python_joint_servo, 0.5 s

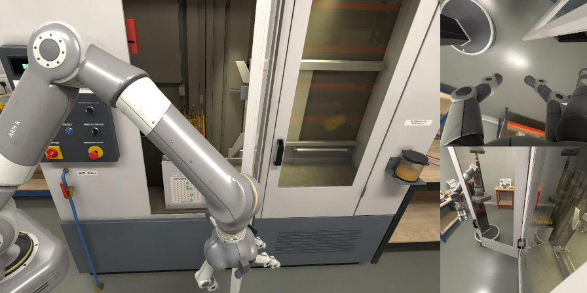R joints 20 33 -49 109 19 64 -74, 344 -426 1120, 7 4 -100, 87 -50 4, 45, tips 0 -35 176, 30 125 157, 0 33 178, -30 124 157. Torso joints 910. Base. Camera -2 -603 1717, 74 45 -51, 54 -84 3
arm.servo_j([0.343, 0.577, -0.857, 1.894, 0.328, 1.116, -1.296])
arm.gripper.move(0.045)
arm.move_thumb(0.000, -0.035, 0.176)
arm.move_index(0.030, 0.125, 0.157)
arm.move_middle(0.000, 0.033, 0.178)
arm.move_ring(-0.030, 0.124, 0.157)
torso.move(0.910)
base.move(0.000, 0.000, 0.000)

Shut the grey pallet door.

arm.servo_j([0.605, 0.742, -0.640, 1.608, 0.422, 1.144, -1.659])
arm.move_index(0.030, 0.124, 0.157)
